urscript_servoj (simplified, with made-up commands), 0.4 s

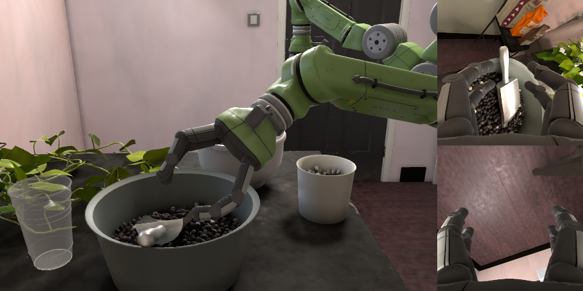R joints 64 16 96 6 106 164 -3, 290 -626 1081, 0 0 -100, 71 71 0, 126, tips 18 -74 147, 18 74 147, -18 74 147, -18 -74 147. L joints -10 41 45 18 142 58 -31, 868 139 1085, 83 16 -54, 52 -58 63, 52, tips 18 34 147, 18 -33 146, -18 -34 147, -18 33 146. Torso joints 703. Camera 966 626 1318, -27 -91 -32, -95 30 -2
right: servoj([1.1210, 0.2733, 1.6769, 0.1106, 1.8518, 2.8598, -0.0589])
right: rq_move(0)
right: set_thumb([0.018, -0.074, 0.147])
right: set_index([0.018, 0.074, 0.147])
right: set_middle([-0.018, 0.074, 0.147])
right: set_ring([-0.018, -0.074, 0.147])
left: servoj([-0.1661, 0.7092, 0.7911, 0.3075, 2.4786, 1.0147, -0.5415])
left: rq_move(151)
left: set_thumb([0.018, 0.034, 0.147])
left: set_index([0.018, -0.033, 0.146])
left: set_middle([-0.018, -0.034, 0.147])
left: set_ring([-0.018, 0.033, 0.146])
set_torso([0.703])

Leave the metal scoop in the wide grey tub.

right: servoj([1.1203, 0.2725, 1.6751, 0.1127, 1.8525, 2.8595, -0.0584])
left: servoj([-0.1951, 0.5499, 1.0774, 0.3713, 2.4257, 1.2452, -0.6692])
left: rq_move(42)
left: set_thumb([0.018, 0.062, 0.147])
left: set_index([0.018, -0.063, 0.146])
left: set_middle([-0.018, -0.063, 0.147])
left: set_ring([-0.018, 0.063, 0.147])
